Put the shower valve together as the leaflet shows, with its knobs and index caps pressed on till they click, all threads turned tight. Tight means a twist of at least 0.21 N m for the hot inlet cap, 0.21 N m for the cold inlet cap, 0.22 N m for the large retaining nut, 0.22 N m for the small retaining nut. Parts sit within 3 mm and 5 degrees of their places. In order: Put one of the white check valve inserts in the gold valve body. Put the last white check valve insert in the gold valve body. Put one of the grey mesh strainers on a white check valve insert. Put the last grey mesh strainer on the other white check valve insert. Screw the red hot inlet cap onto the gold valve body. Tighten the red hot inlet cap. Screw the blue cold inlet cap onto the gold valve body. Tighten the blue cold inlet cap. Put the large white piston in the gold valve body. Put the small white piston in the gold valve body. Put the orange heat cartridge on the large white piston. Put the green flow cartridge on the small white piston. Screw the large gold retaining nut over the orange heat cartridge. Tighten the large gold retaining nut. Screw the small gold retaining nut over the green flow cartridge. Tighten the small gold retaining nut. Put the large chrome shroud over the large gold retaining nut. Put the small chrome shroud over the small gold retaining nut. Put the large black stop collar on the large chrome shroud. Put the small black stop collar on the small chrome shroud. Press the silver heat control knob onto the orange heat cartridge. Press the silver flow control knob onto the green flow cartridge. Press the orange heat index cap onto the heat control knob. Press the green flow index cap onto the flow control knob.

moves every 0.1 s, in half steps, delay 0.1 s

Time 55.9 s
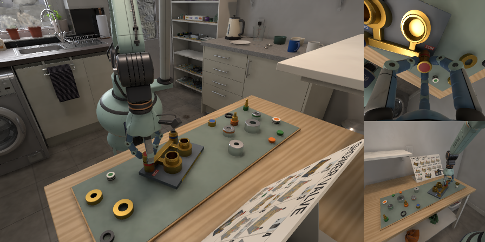C531 R476597369500600500428500430026t500479647i518510646m482511646e458478433

R499500502502616501500
R499500502502618501500
R499500502499618502500
R498500504499618502500
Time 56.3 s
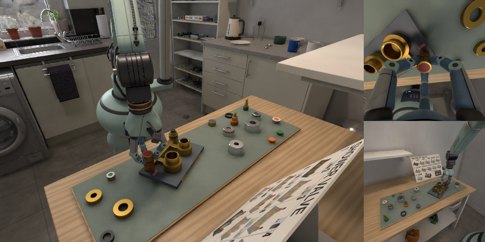C531 R476597369500600500401500512026t500479647i518510646m482511646e458478433

R499500502500618500500
R499500502502618501500
R499500502502590501500
R499500502500542500500
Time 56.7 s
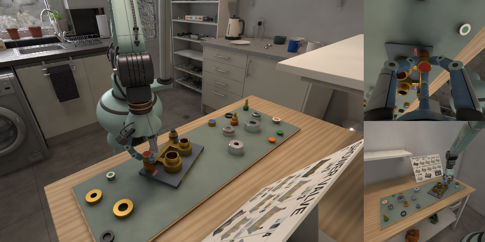C531 R476597369500600500446500584026t500479647i517510646m482511646e458478433

R499500502500512500500
hold
hold
Rt500506498i492497497m506496498
Rt500499500i500499500m501500500
